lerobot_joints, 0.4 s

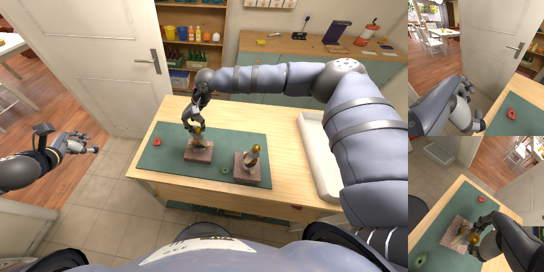R joints 93 21 -104 90 94 -61 -3, 512 -15 211, -11 -33 -94, 31 89 -35, 26, tips 15 26 124, 24 67 126, 6 67 125, -10 42 56, -21 42 51. L joints 12 103 -42 135 12 -40 147, 454 362 249, 46 -45 -76, -71 -71 0, 24, tips 16 -20 106, 17 -74 108, 6 -43 74, -10 -40 66, -21 -39 60. Torso joints 831. Base. Head -5 53. Camera 124 -7 683, 60 -5 -80, -9 -100 0
{"right_j1.pos": 93.5, "right_j2.pos": 20.6, "right_j3.pos": -103.6, "right_j4.pos": 89.6, "right_j5.pos": 94.3, "right_j6.pos": -60.9, "right_j7.pos": -3.1, "right_grip.pos": 27, "right_thumb_x.pos": 15.1, "right_thumb_y.pos": 25.8, "right_thumb_z.pos": 124.0, "right_index_x.pos": 24.2, "right_index_y.pos": 66.8, "right_index_z.pos": 125.5, "right_middle_x.pos": 6.4, "right_middle_y.pos": 66.8, "right_middle_z.pos": 125.1, "right_ring_x.pos": -10.3, "right_ring_y.pos": 41.9, "right_ring_z.pos": 56.0, "right_little_x.pos": -21.5, "right_little_y.pos": 41.6, "right_little_z.pos": 51.0, "left_j1.pos": 12.4, "left_j2.pos": 103.0, "left_j3.pos": -42.0, "left_j4.pos": 135.2, "left_j5.pos": 12.2, "left_j6.pos": -39.5, "left_j7.pos": 147.0, "left_grip.pos": 25, "left_thumb_x.pos": 16.4, "left_thumb_y.pos": -20.0, "left_thumb_z.pos": 106.2, "left_index_x.pos": 16.6, "left_index_y.pos": -74.0, "left_index_z.pos": 107.8, "left_middle_x.pos": 6.2, "left_middle_y.pos": -43.5, "left_middle_z.pos": 74.0, "left_ring_x.pos": -9.9, "left_ring_y.pos": -39.9, "left_ring_z.pos": 65.9, "left_little_x.pos": -21.1, "left_little_y.pos": -38.8, "left_little_z.pos": 59.7, "t1.pos": 830.7, "forward.pos": 0.0, "left.pos": 0.0, "turn_left.pos": 0.0, "pan.pos": -5.1, "tilt.pos": 53.2}

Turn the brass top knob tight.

{"right_j1.pos": 98.3, "right_j2.pos": 19.7, "right_j3.pos": -109.5, "right_j4.pos": 95.3, "right_j5.pos": 81.5, "right_j6.pos": -63.4, "right_j7.pos": 59.0, "right_grip.pos": 11, "right_thumb_x.pos": 16.4, "right_thumb_y.pos": 33.3, "right_thumb_z.pos": 122.7, "right_index_x.pos": 23.3, "right_index_y.pos": 62.1, "right_index_z.pos": 124.4, "right_middle_x.pos": 6.1, "right_middle_y.pos": 62.5, "right_middle_z.pos": 123.4, "right_ring_x.pos": -10.1, "right_ring_y.pos": 41.8, "right_ring_z.pos": 56.5, "right_little_x.pos": -21.0, "right_little_y.pos": 41.3, "right_little_z.pos": 51.5, "left_j1.pos": 12.4, "left_j2.pos": 103.1, "left_j3.pos": -42.0, "left_j4.pos": 135.3, "left_j5.pos": 12.2, "left_j6.pos": -39.5, "left_j7.pos": 147.0, "left_grip.pos": 25, "left_thumb_x.pos": 16.0, "left_thumb_y.pos": -19.5, "left_thumb_z.pos": 106.9, "left_index_x.pos": 16.5, "left_index_y.pos": -74.0, "left_index_z.pos": 107.8, "left_middle_x.pos": 6.2, "left_middle_y.pos": -43.5, "left_middle_z.pos": 74.1, "left_ring_x.pos": -9.9, "left_ring_y.pos": -39.9, "left_ring_z.pos": 65.8, "left_little_x.pos": -20.8, "left_little_y.pos": -38.7, "left_little_z.pos": 59.8, "t1.pos": 830.6, "forward.pos": 0.0, "left.pos": 0.0, "turn_left.pos": 0.0, "pan.pos": -5.0, "tilt.pos": 53.2}
